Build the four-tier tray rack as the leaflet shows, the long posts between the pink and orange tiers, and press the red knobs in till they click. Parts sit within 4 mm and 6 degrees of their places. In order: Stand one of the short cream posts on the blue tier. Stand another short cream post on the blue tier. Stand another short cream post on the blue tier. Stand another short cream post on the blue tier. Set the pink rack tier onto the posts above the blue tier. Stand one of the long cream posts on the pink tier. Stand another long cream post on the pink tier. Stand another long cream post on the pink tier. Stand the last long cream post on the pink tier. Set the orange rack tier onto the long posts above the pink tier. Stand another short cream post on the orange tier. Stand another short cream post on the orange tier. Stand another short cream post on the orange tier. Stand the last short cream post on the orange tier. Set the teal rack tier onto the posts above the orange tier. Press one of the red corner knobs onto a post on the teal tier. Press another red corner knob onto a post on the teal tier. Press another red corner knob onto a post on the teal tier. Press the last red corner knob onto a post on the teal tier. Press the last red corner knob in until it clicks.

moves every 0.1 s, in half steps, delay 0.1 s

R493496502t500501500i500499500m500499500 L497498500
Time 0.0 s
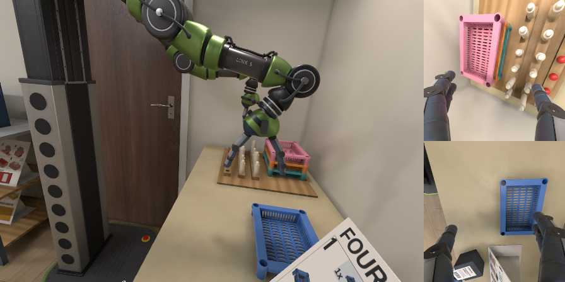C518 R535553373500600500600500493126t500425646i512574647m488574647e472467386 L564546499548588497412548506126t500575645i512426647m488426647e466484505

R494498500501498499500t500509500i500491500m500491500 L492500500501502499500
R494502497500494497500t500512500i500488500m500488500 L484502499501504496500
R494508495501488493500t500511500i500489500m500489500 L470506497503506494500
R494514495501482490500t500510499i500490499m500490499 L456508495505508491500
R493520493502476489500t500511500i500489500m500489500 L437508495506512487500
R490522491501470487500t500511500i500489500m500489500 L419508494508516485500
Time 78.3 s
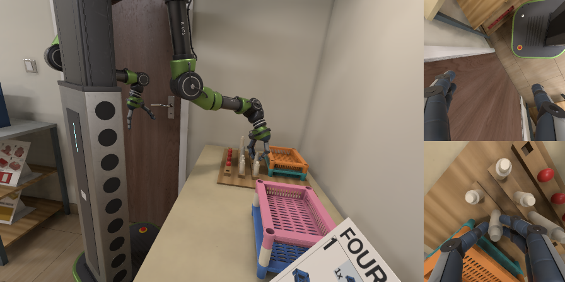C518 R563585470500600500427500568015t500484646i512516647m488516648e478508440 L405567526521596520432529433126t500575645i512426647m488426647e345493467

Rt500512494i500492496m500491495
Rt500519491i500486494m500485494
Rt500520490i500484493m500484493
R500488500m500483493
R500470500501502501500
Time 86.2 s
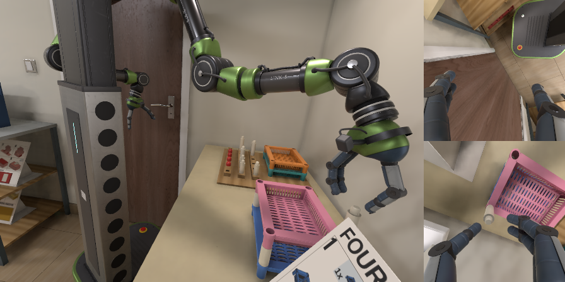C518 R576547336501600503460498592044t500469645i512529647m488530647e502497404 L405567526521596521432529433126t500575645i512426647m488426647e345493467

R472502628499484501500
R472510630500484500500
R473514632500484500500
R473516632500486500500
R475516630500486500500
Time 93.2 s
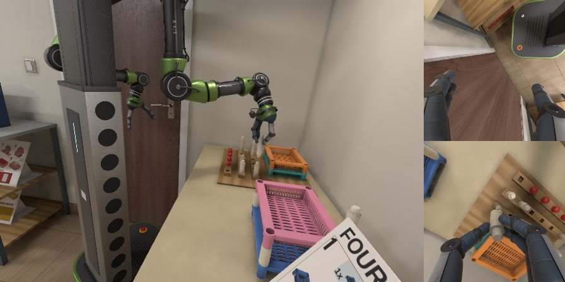C518 R559557447500600501446499584012t500486644i512515647m488515646e468508434 L405567526521596520432529433126t500575645i512426647m488426647e345493467

R474472364497536500500
R471474364497538500500
R469478364497538500500
R466482364499538501500
R466484364499536501500
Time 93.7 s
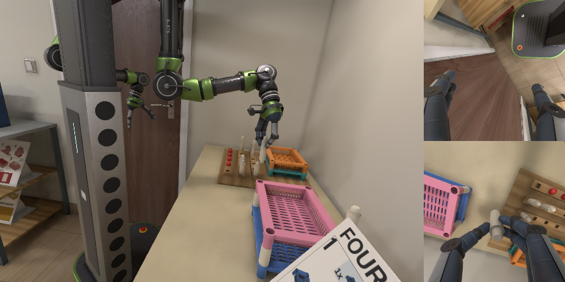C518 R553551414500600500474500597012t500486644i512515647m488515646e463508434 L405567526521596520432529433126t500575645i512426647m488426647e345493467

R466484364497538500500
R467486363497538500500
R467488363497538500500
R468490362497536500500
R471492361497536500500
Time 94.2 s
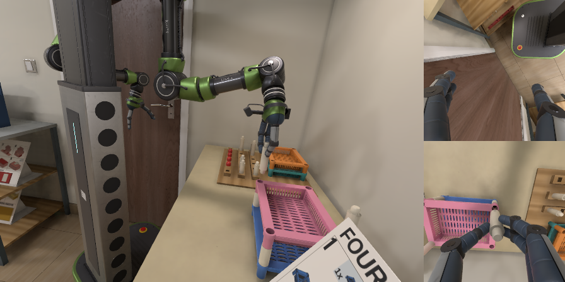C518 R546548388500600501499499600012t500486644i512515647m488515646e467508434 L405567526521596520432529433126t500575645i512426647m488426647e345493467

R471494361499538501500
R474496361499538501500
R480496361499538501500
R484498359497538500500
R487506370497534500500
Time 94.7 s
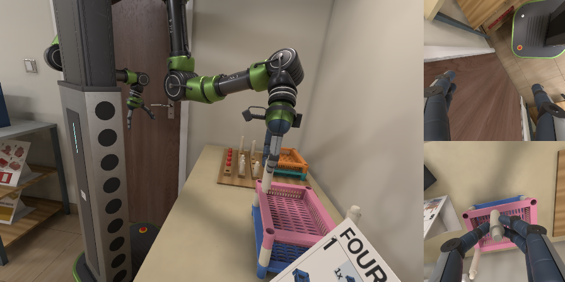C518 R541547358500600501527499596012t500486644i512515647m488515646e478507425 L405567526521596520432529433126t500575645i512426647m488426647e345493467

R491520393497528500500
R493528427497520500500
R497530462
R496522486
hold
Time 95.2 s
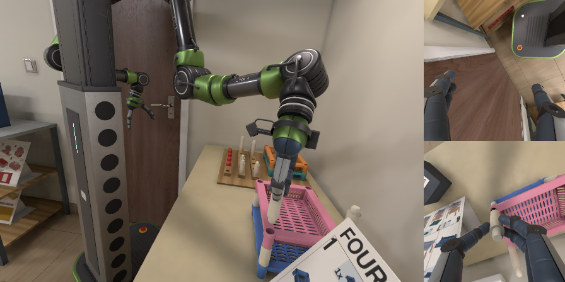C518 R539551337500600500545500589012t500486644i512515647m488515646e487504413 L405567526521596521432529433126t500575645i512426647m488426647e345493467

hold
R500500503500500500500
hold
hold
R499498501
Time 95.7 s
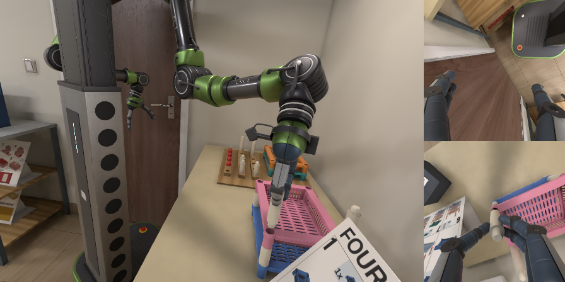C518 R539553336500600500545500589012t500486644i512515647m488515646e487504413 L405567526521596521432529433126t500575645i512426647m488426647e345493467

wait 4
R497498503t500517493i500481492
hold
hold
hold
R499502501501500499500
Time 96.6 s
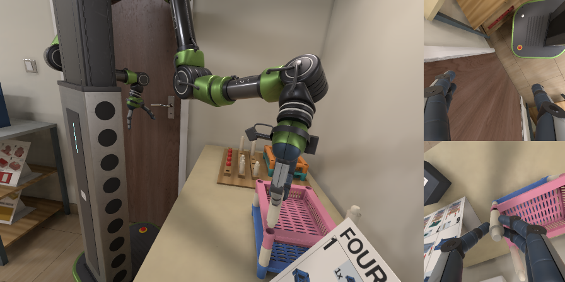C518 R539553337500600500545500589012t500486645i512515646m488515646e487504413 L405567526521596521432529433126t500575645i512426647m488426647e345493467

R497506500504500498500
R497512500505500497500
R497516497
R499520499503500497500
R497524500
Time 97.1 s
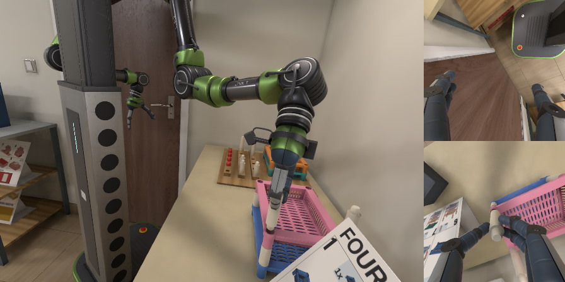C518 R539555336501600503545497589012t500486645i512515646m488515646e487504413 L405567526521596521432529433126t500575645i512426647m488426647e345493467

R499524501
R497522503
R499514501
hold
hold
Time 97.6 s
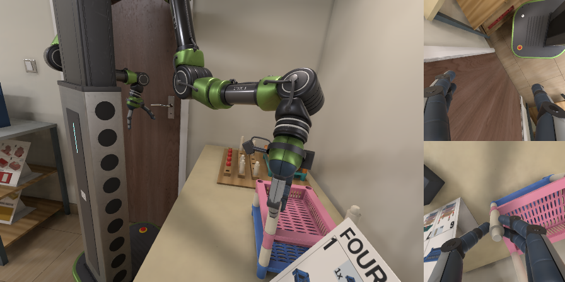C518 R539559336502600503545496589012t500486645i512515646m488515646e486504413 L405567526521596521432529433126t500575645i512426647m488426647e345493467

hold
R500498500
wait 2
R499500501
hold
Rt500512495i500487495m500489496
Rt500504499i500496499m500497499
Rt500499500i500501500m500501500
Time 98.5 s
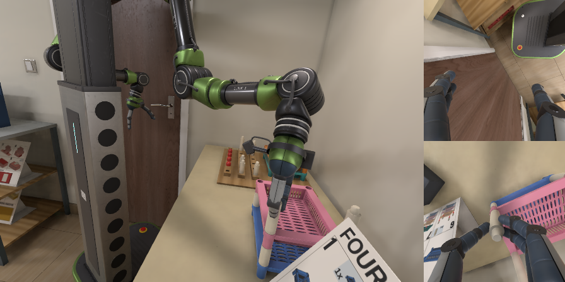C518 R539559336502600503545496589013t500485645i512515647m488515646e487504413 L405567526521596521432529433126t500575645i512426647m488426647e345493467

Rt500498500i500502500m500502500
Rt500497500i500503500m500503500
Rt500496500i500504500m500504500
Rt500486500i500513499m500514500
Ri500512500m500512500
Ri500509500
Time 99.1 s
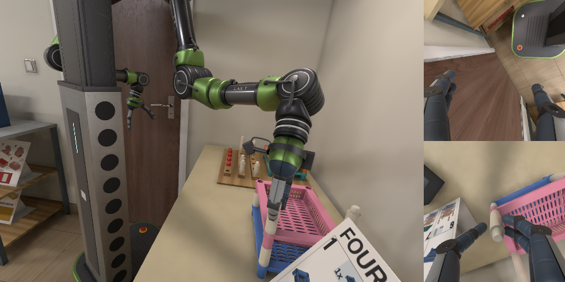C518 R539560336502600503545496589037t500473645i512527646m488527647e486504413 L405567526521596521432529433126t500575645i512426647m488426647e345493467

Rt500496500i500503500m500503500
R499492501
R499474501
R499452504
R502432518500496500500
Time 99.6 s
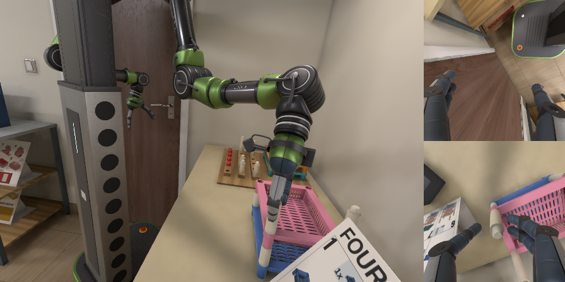C518 R539556336502600503545496589043t500469645i512530647m488530647e486504413 L405567526521596521432529433126t500575645i512426647m488426647e345493467

R506428541500490500500
R513448576500482500500
R518476605500474500500
R521498626500468500500
R521508632500466500500
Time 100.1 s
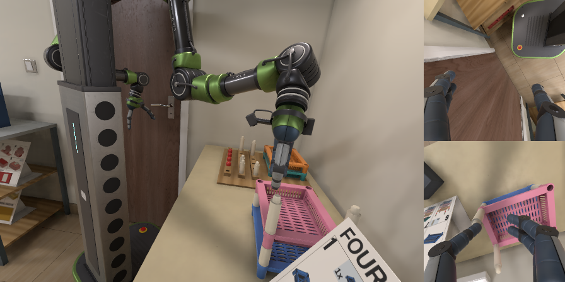C518 R542547353502600503532497595043t500469645i512530647m488530647e482506421 L405567526521596521432529433126t500575645i512426647m488426647e345493467

R520512633500466500500
R519512632500468500500
R519514632500468500500
R519514632501466499500
R517516631501466499500
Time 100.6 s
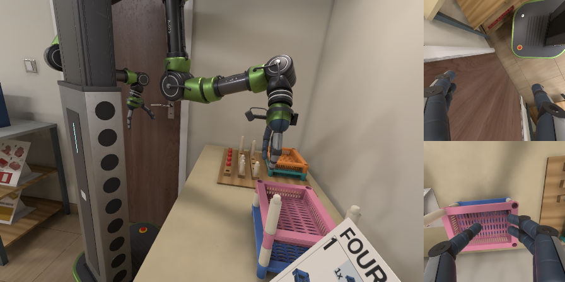C518 R546549378500600502511498599043t500469645i512530647m488530647e472508431 L405567526521596521432529433126t500575645i512426647m488426647e345493467

R517516631501466499500
R520518631501466499500
R520518631501466499500
R520518631501468499500
R519516632500468500500
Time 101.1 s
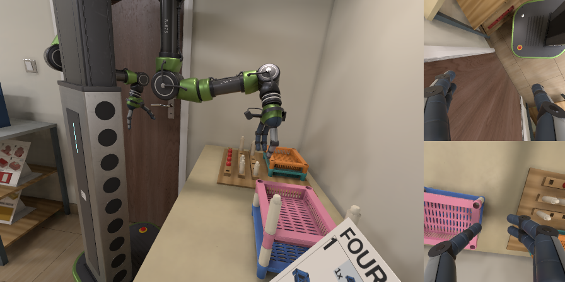C518 R550553407501600501485499599043t500469645i512530647m488530647e463508434 L405567526521596521432529433126t500575645i512426647m488426647e345493467

R519516632500466500500
R519518632503466500500
R520518631503466500500
R521518632503468500500
R521516632501466499500
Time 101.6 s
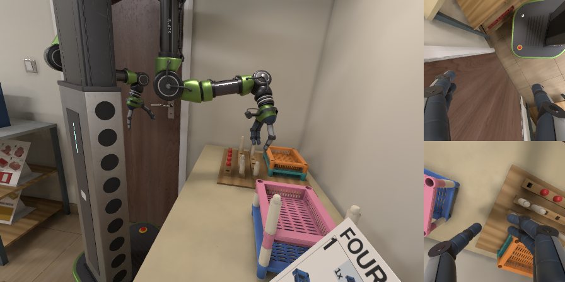C518 R554557435500600501461499592043t500469645i512530647m488530647e463508433 L405567526521596521432529433126t500575645i512426647m488426647e345493467

R521516632501466499500
R521516632500466500500
R523516633501466501500
R523514633503468500500
R524514632503468500500
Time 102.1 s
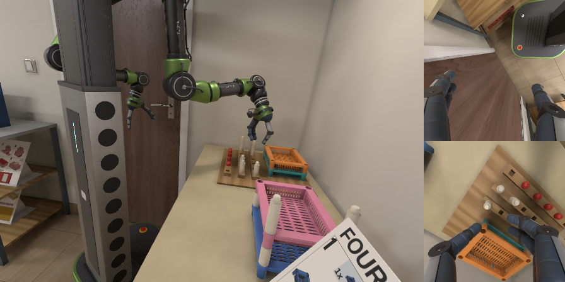C518 R559560464500600500439500579043t500469645i512530647m488530647e472508436 L405567526521596520432529433126t500575645i512426647m488426647e345493467

R523514630501466499500
R523514630500466500500
R523514630500466500500
R523512630501466499500
R524512629501466499500
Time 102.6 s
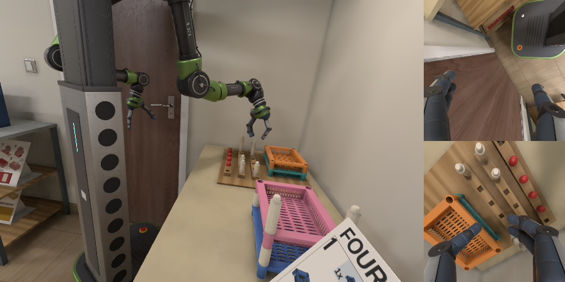C518 R564564492500600499421500562043t500469645i512530647m488530647e483506447 L405567526521596520432529433126t500575645i512426647m488426647e345493467

R521514623501468499500
R518522602500474500500
R514532574501482501500
R508532542503490500500
R502524515
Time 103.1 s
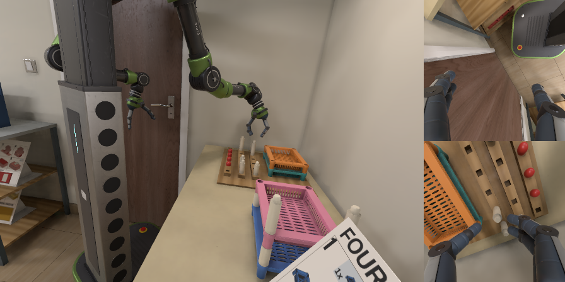C518 R569569515499600499411500545043t500469645i512530647m488530647e494500461 L405567527521596520432529433126t500575645i512426647m488426647e345493467

R499512504501498499500
R499504499
hold
R499500499
hold
hold
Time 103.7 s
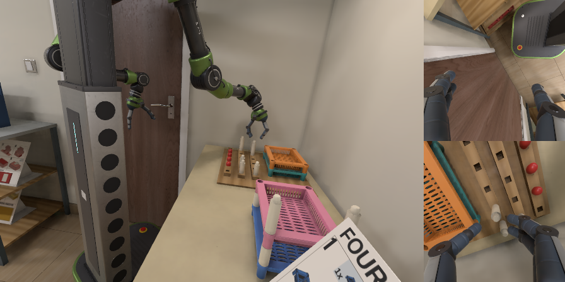C518 R569572517500600500410500543043t500469645i512530647m488530647e495499463 L405567526521596520432529433126t500575645i512426647m488426647e345493467

hold
hold
hold
R498498496
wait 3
R498518496t500504500i500495500m500495500
R498536496
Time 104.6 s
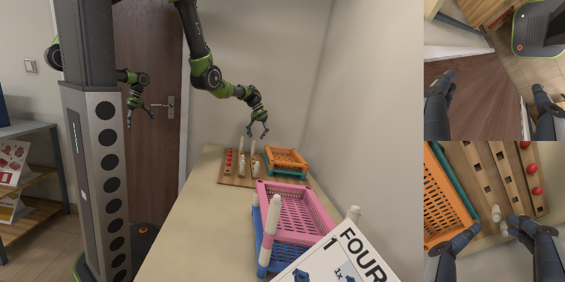C518 R569572516500600500410500543043t500469645i512530647m488530647e495499463 L405567526521596520432529433126t500575645i512426647m488426647e345493467

R499556499t500501500i500499500m500499500
R499564499t500505499i500496499m500496499
R499554499t500502500i500499500m500499500
R499536499t500504499i500496499m500496499
Rt500499501i500501501m500501501
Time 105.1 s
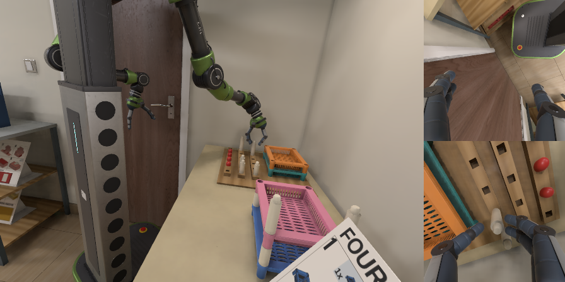C518 R569583516500600500410500543033t500475645i512525646m488525646e497498465 L405567526521596520432529433126t500575645i512426647m488426647e345493467

R499506499t500499501i500501501m500500501
hold
hold
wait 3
Rt500509500i500491500m500490500
Rt500512500i500487500m500487500
